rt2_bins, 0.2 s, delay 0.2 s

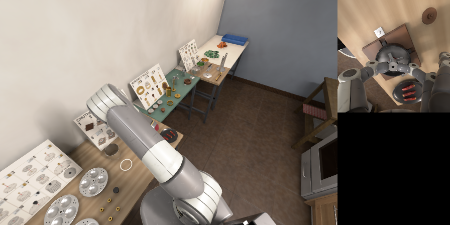R 496 17 54, 0 1 -100, 100 -1 0, 17, tips 0 -23 156, 30 114 166, 0 18 159, -30 109 169. Base. Camera 10 122 974, 61 -30 -74, -44 -90 0

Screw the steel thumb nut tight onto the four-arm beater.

0 128 128 128 128 128 128 220 128 125 128 128 128 128 128 131 128 128 128 128 128 128 128
